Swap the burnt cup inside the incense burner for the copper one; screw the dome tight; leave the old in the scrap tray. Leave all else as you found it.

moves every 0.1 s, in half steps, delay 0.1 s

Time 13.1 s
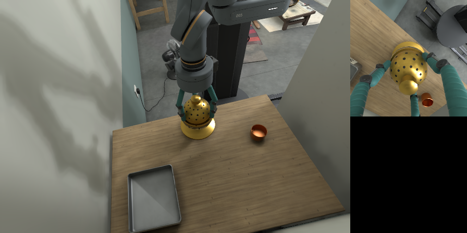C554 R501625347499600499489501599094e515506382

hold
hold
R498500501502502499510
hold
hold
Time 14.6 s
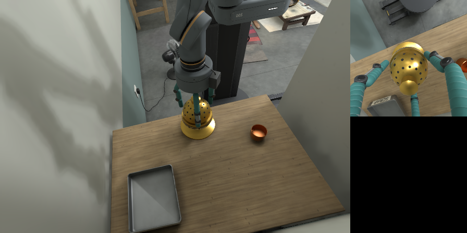C554 R501625347500600500594500534105e517506381

R500500500500610500500
R500500500500610500500
R500500500501610502500
R500500500501610502500
R502500499500610500500
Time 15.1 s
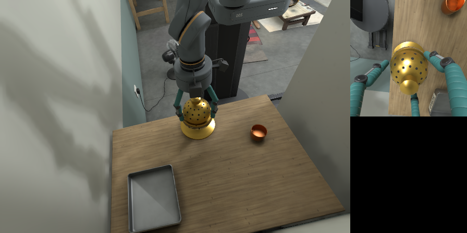C554 R501625347500600500576500435105e520506380

R500500500500610500500
R500500500501610502500
R500500500501608502500e504500499
R502500499500608500500
R498500501500602500500
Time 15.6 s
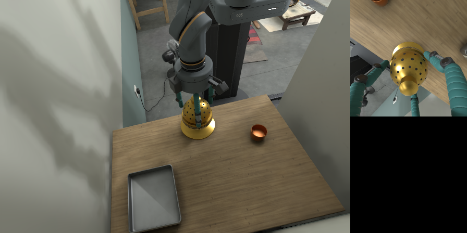C554 R501625347500600500494500400105e521507379

R500500500500564500500
R502498499501524502500
hold
R498500501
hold
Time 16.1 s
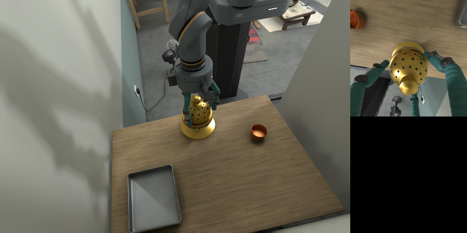C554 R501625347500600500455500410105e522507379

hold
R500500500500498500460
R500500500500498500460
R500500500500500500460
R500500500500500500460
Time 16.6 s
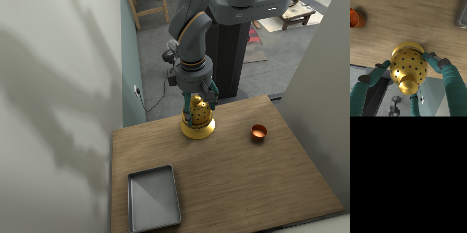C554 R501625347500600500457500410096e522507379

R500500500500500500490
R500500500500500500490
R499500503500476500490
R499500503500432500500
R499500503499400498500
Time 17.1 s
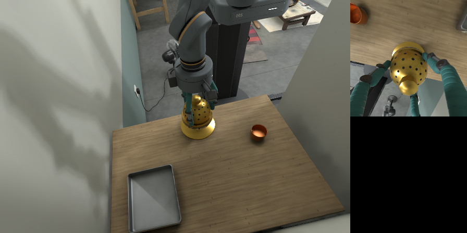C554 R501625347500600500469500405094e522507379

R499500503499390498500
R498500501499390498500
R498500501499388498500
R498498501499388498500
R498498501499390498500
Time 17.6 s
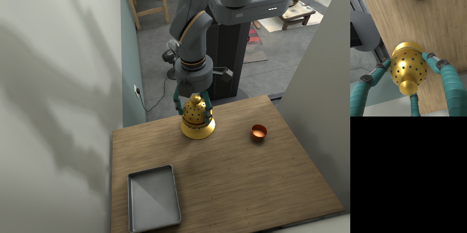C554 R501625347499600500573501432094e520506380

R498498501499390498500
R498498501499388498500
R498498501501388497500
R500498500501390497500
R500498500501390497500
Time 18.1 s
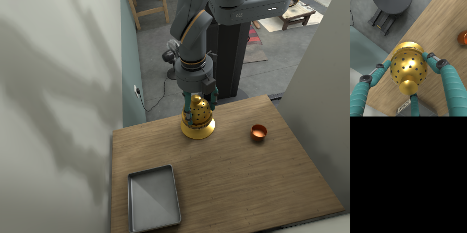C554 R501625347499600500598501518094e518506381

R500498500501388497500
R500498500501388497500
R500498500501390497500
R500498500501390497500
R501496502502390499500
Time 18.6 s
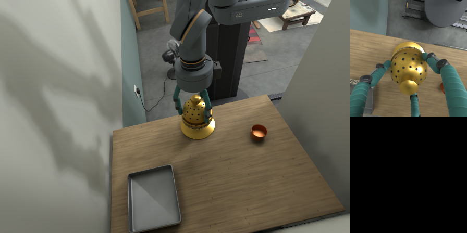C554 R501625347499600500524500597094e515506382

R501494502502416499500
R498492501500460500500
R500492500499490498500
R500494500
R500498500500500500500
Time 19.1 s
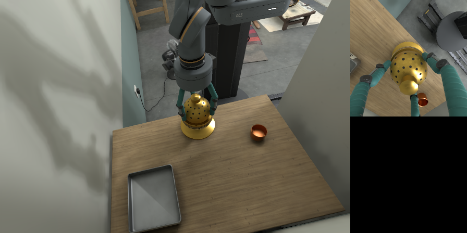C554 R501624347500600500485500599094e515506383

hold
hold
R500490500
R500482500
R500470500
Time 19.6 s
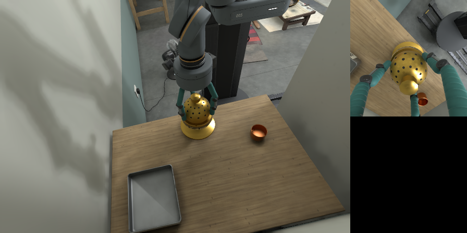C554 R501623347500600500485500599094e515506384

R494458499
R466456485
R434462470
R410482460
R403504457
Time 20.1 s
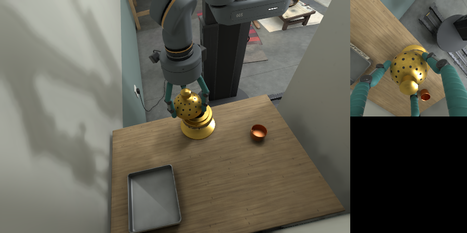C554 R489613342500600501485499599094e509506385

R409526458
R415542461
R429564466
R443580473
R462592483
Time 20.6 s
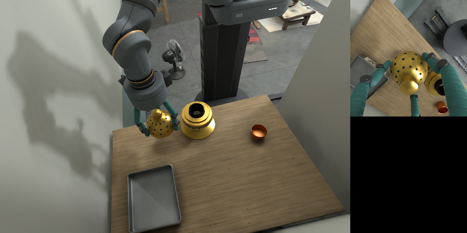C554 R468627333501600502486499599094e496527376

R479594490
R492576496
R498550497
R501528497
R502516499
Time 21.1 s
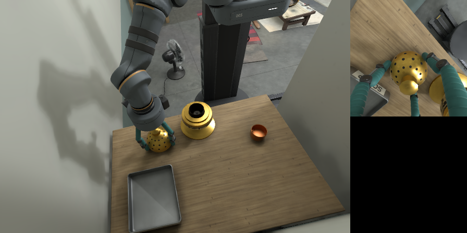C554 R465645331500600501486499599094e492538372

hold
hold
hold
hold
R501502502500500500514
hold
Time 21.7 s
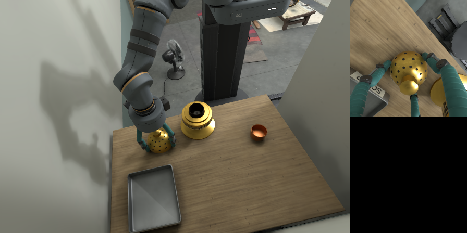C554 R465646331499600500486500599094e492539372

hold
hold
hold
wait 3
R500498500
R500492500
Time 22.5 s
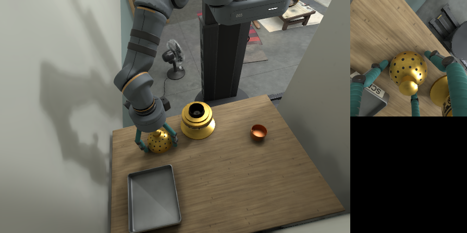C554 R465646331500600500486500599109e492539372

R500484500
R500468500
R502450499
R506430501
R514416507
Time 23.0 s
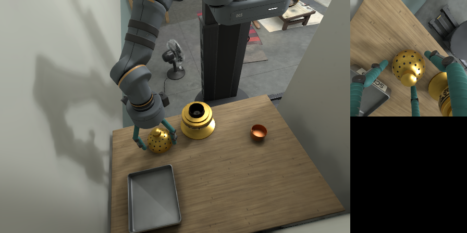C554 R465639331499600500486500599109e493534373

R529414514
R545420520
R561434526
R575450532
R583468538
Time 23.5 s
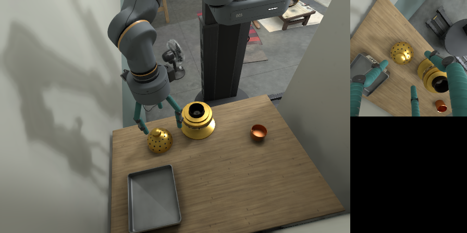C554 R475618335499600499486501599109e501516380

R587482540
R586498538
R580508536
R557516527
R532518515
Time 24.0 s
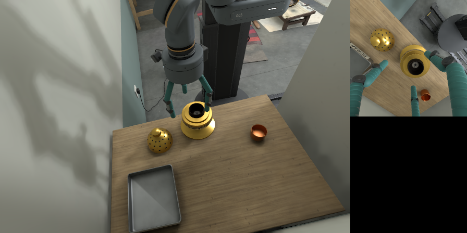C554 R497614345499600499486501599109e515503387

R513512505
R504506502
hold
hold
R500506500500500500460
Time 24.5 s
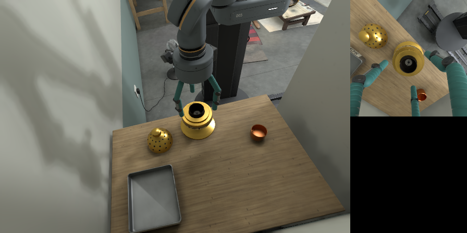C554 R501617347500600500486500599109e517502387

R500514500500500500460
R500524500500500500460
R500530500500500500465
R500524500
R500514500
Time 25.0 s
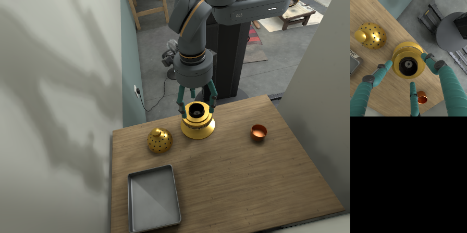C554 R501622347500600500486500599080e515505384

R500508500
hold
hold
hold
R500498500500500500478
hold
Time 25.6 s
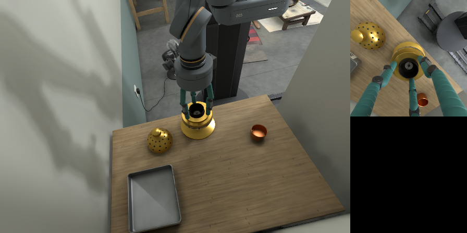C554 R501624347500600500485500599066e515506383

R500500500
hold
hold
hold
hold
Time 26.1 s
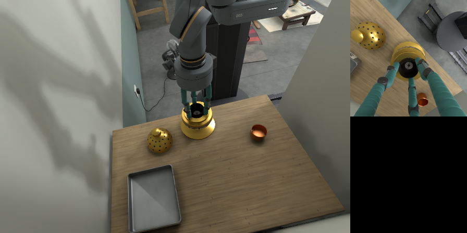C554 R501624347500600500485500599051e515506383

R500494500
R500484500500500500490
R500470500
R501460494
R504462456
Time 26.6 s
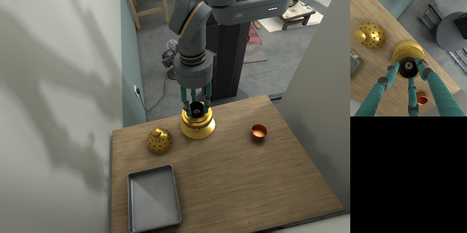C554 R501620347500600500485500599051e516504385

R508472415497500499500
R511488391
R512498386494500502500
R512506386
R510510387492500503500
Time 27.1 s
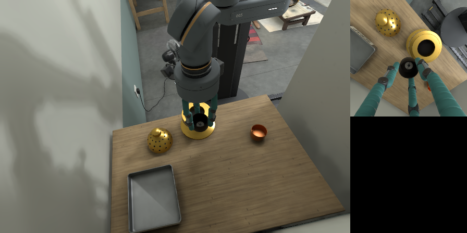C554 R503614326500600499486501599051e519511375

R511518391492500503500
R508522398
R506526423494500502500
R502530450491500501500
R501522473
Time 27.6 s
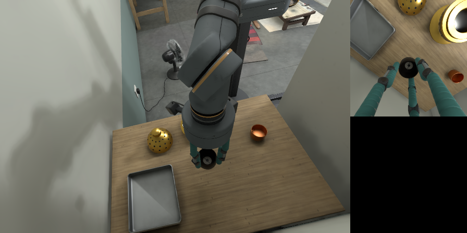C554 R506619300498600496486503599051e523536359

hold
hold
hold
hold
B500495500
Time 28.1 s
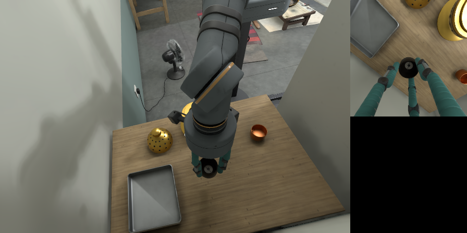C554 R506622296498600493486507599051e523539357

B501483500
B503467500
B504454500
B504445500
B504442500
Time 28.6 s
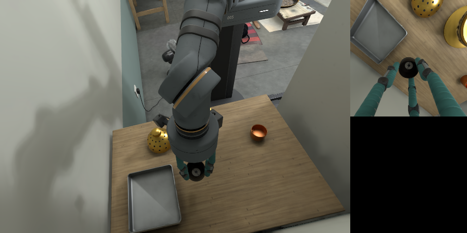C554 R494622294498600493486507599051e511539355

B505445500
B504452500
B502463500
B502477500
hold
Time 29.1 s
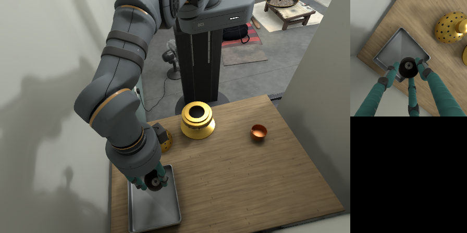C554 R466623289499600493486507599051e483539350

hold
hold
hold
hold
R497500499
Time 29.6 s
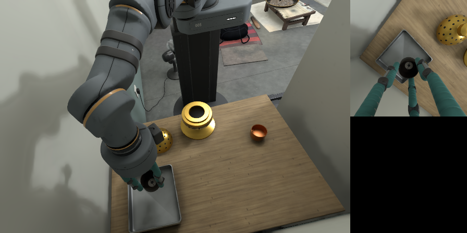C554 R465622288498600493486507599051e482539349

hold
hold
hold
R500510500
R500522500
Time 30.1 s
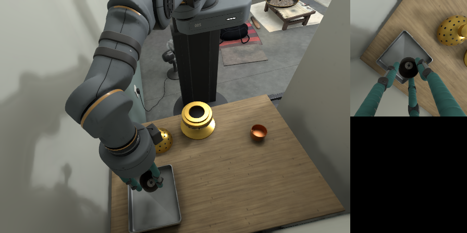C554 R465622288498600493486507599051e482539349

R500542500
R500558500
R500562500
R500552500
R500534500
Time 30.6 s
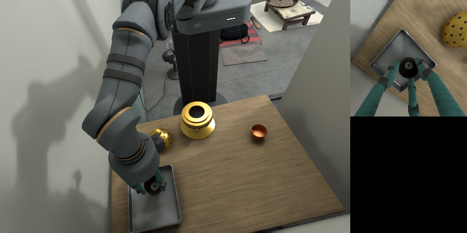C554 R465634288498600493486506599051e481545348

R500520500
R499508498
hold
hold
R500502500500500500511
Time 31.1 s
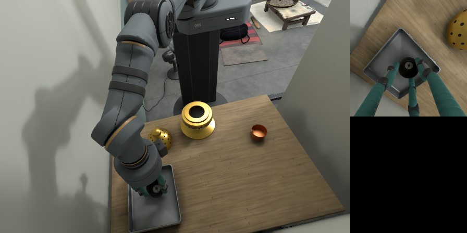C554 R465640288498600493486507599051e481548347

hold
hold
hold
hold
R500498500
R500496500
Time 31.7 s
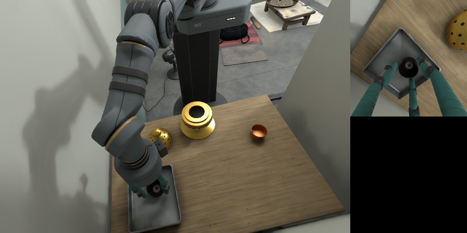C554 R465640288498600493486507599062e481548347

R500482500
R505468504
R537464519501500502500
R573470537
R595480547503500501500
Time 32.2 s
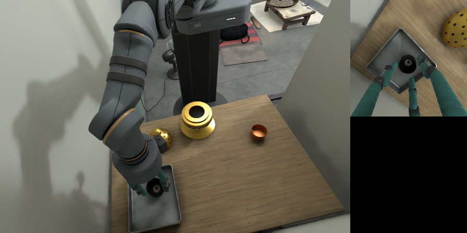C554 R470634290498600493486507599062e486535350

R597486550
R598492552503500498500
R598492552506500498500
R597494550
R599496549
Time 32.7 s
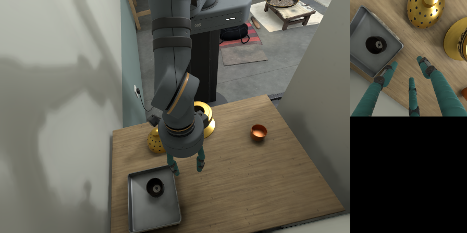C554 R494630302498600494486505599062e498522354

R597498550503500498500
R597496550
R597498550504500499500
R599498549504500499500
R599500549504500499500
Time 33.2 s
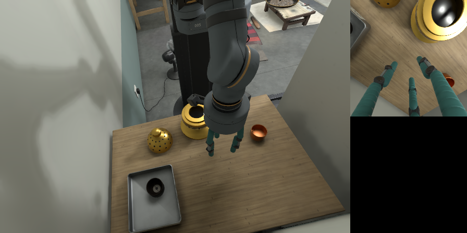C554 R523630317499600497486503599062e518514360

R596502549504500499500
R594506550
R589508546503500498500
R570510535
R543512521503500498500
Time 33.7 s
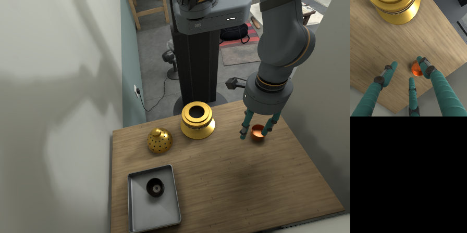C554 R548631329499600499486501599062e534512365

R518508509
R504502502
R500500500
hold
R500502500500500500508
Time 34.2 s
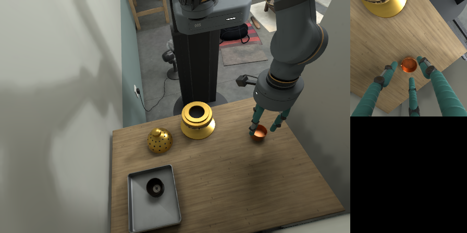C554 R552632331500600500486500599062e536513365

R503506498
R508514497
R508528497
R505540497
R502534499
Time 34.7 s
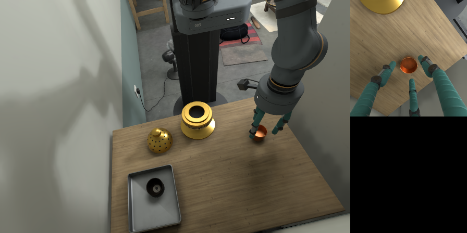C554 R553637331500600500486500599070e537516363

R500522500
R500510500
R500504500
hold
hold
R500500500500500500474
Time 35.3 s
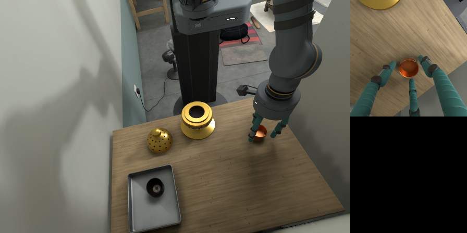C554 R554641330500600500486500599070e538519361

hold
hold
hold
hold
hold
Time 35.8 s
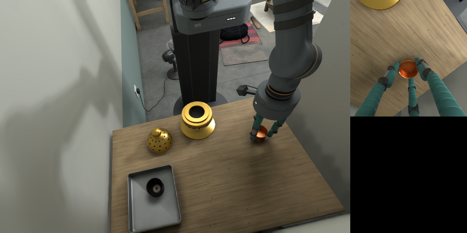C554 R554641330500600500486500599050e538519361

hold
R500500500500500500491
R500498500
R500494500
R498482501
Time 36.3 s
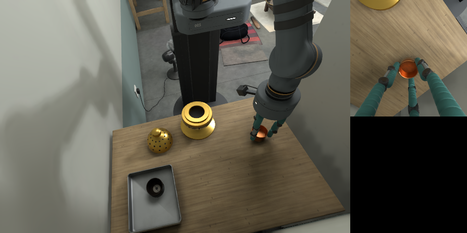C554 R554641330500600500486500599050e538519361

R488452503
R472426509
R452420515
R434430520
R422444524
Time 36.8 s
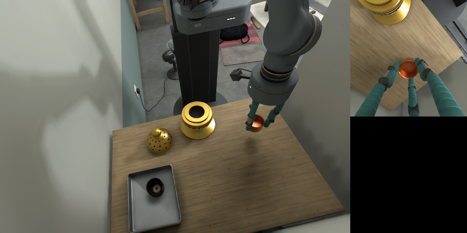C554 R544624333500600499486501599049e528506369

R416454526
R411464526
R408472528
R406478529
R406484529
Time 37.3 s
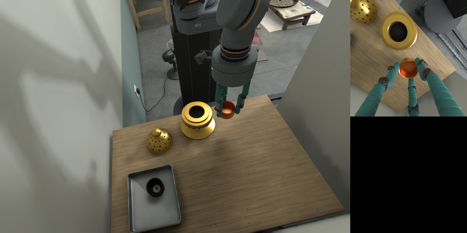C554 R523615340500600500486500599049e514498378

R408496528
R416506526
R440514519
R468518510
R488512503
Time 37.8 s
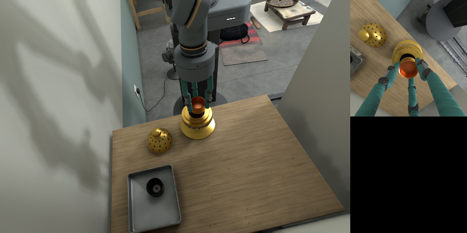C554 R502616347500600500486500599049e500496383

hold
hold
hold
R502504499
R503510498
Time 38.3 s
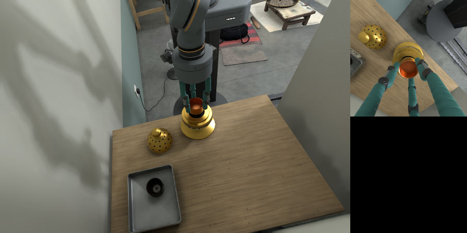C554 R501617347500600500486500599049e499496382

R503514498
R502516499
R500518500
R498518501
R498516501
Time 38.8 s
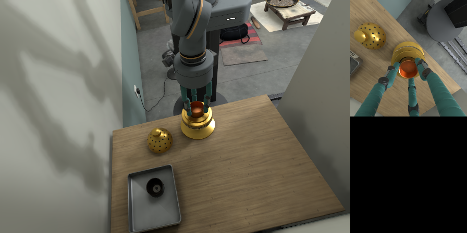C554 R502621346500600500486500599049e499498379

R500512500
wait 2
R500500500
hold
R500500500500500500540
R500500500500500500540
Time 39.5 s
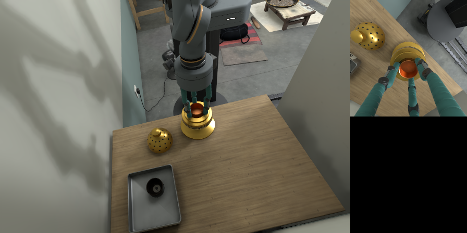C554 R502624347500600500486500599049e500500377

R500500500500500500540
R500500500500500500540
R500500500500500500540
R500500500500500500540
R500500500500500500533
